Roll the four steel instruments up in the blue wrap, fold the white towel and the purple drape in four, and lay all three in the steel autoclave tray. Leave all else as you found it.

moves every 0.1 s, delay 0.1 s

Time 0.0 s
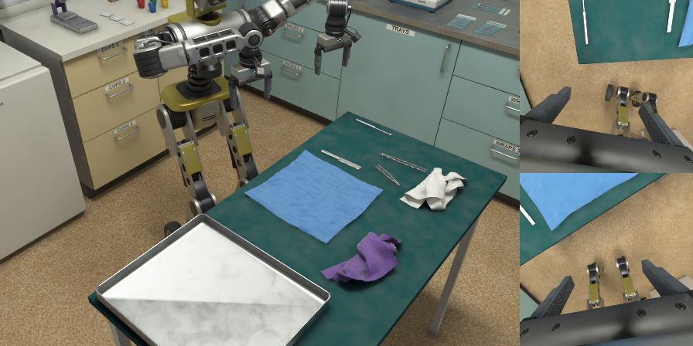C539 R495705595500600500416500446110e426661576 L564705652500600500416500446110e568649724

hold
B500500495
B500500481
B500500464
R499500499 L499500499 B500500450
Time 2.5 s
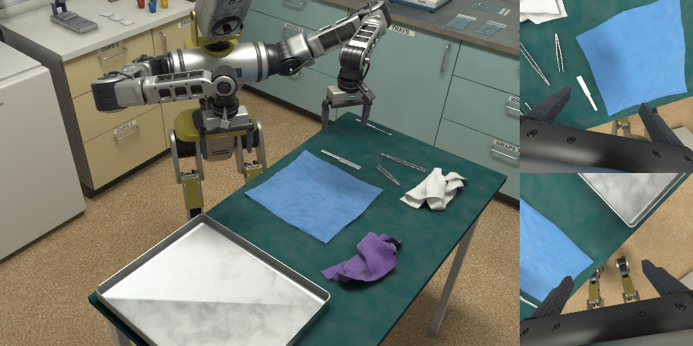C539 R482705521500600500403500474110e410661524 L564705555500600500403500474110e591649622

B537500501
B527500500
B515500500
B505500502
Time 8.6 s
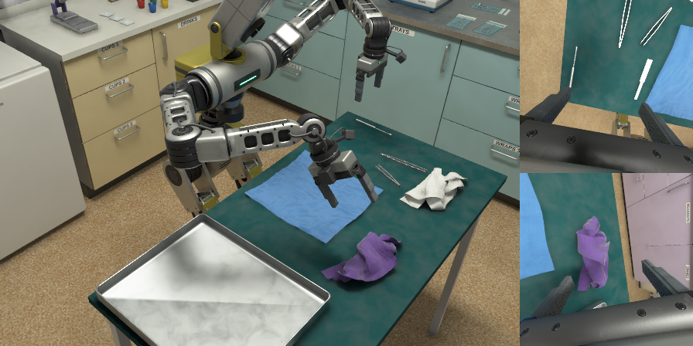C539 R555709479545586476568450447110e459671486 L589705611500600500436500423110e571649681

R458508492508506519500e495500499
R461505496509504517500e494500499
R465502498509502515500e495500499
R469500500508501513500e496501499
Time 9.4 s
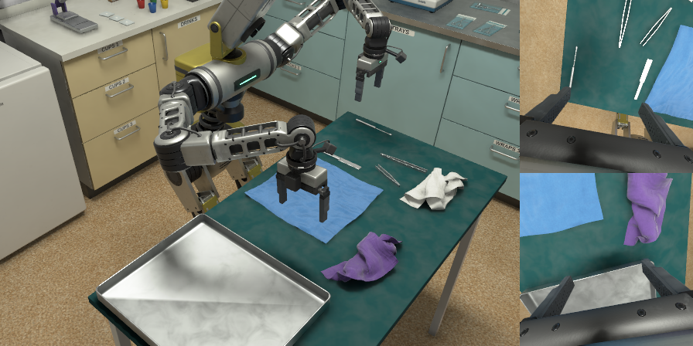C539 R526711478504600496576494435110e454672485 L589705611500600500436500423110e571649681

R490498501503500504500
R494499501502500503500
hold
hold
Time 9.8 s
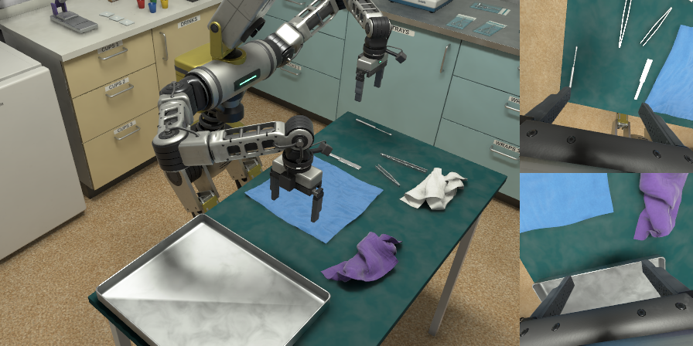C539 R523710478500600500576500435110e453672485 L589705611500600500436500423110e571649681

R500500500
hold
L502500502500499500500
L505499504499498500500
L507499507498496500500
L509499510498494500500e495504510
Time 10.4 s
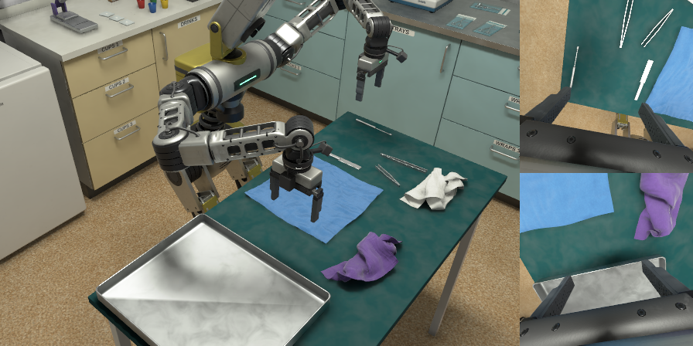C539 R523710478500600500576500435110e453672485 L590704612500600499438499422110e571650683

L512499512497493500500e493504511
L514499514497493500500e494508513
L515501517497492500500e494511515
L515503518496491500500e494513516
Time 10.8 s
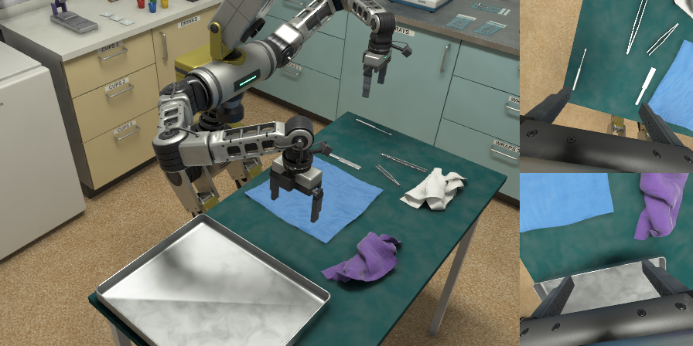C539 R523710478500600500576500435110e453672485 L596704618500600494447495416110e568654689

L515504518495490501500e493515517
L515507519494490502500e494519516
L515510519494490503500e495522515
L514513517494491504500e496523513
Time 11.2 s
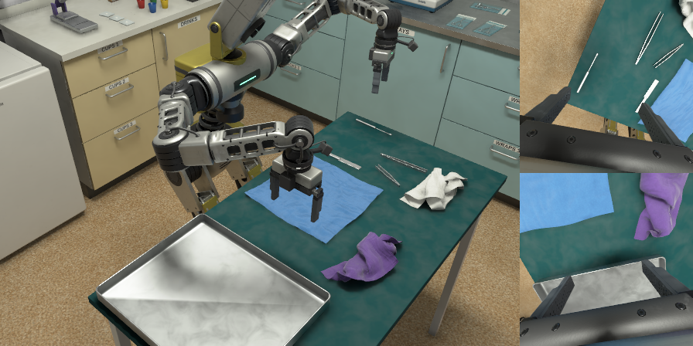C539 R523710478500600500576500435110e453672485 L602707626499599486460486409110e566662696

L512516513494492504500e498525510
L510519510494493505500e500529508
L509521506494494505500e502531505
L508523500494496506500e505531501
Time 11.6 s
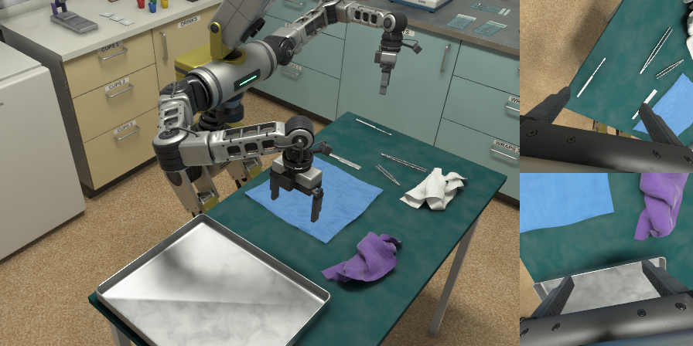C539 R523710478500600500576500435110e453672485 L607713631495597477471476407110e565672699

L507525493495497506500
L505525487496499506500e511529492
L503524482496501505500e513527487
L503522477497503505500e515522483
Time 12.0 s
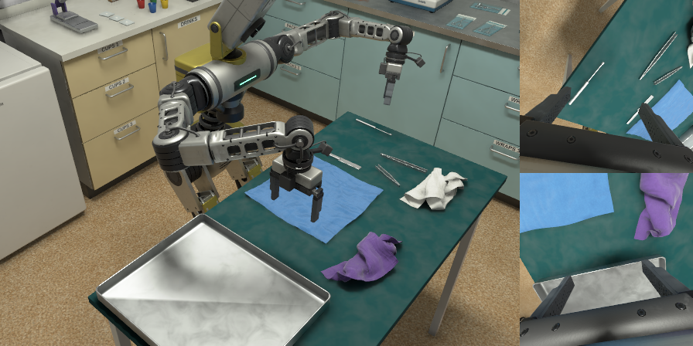C539 R523710478500600500576500435110e453672485 L610725627486594468478465409110e570688696

L502520472498504504500e516519480
L501517469500506502500e517517476
L500514468501507502500e518512473
L500511467502507500500e518505472
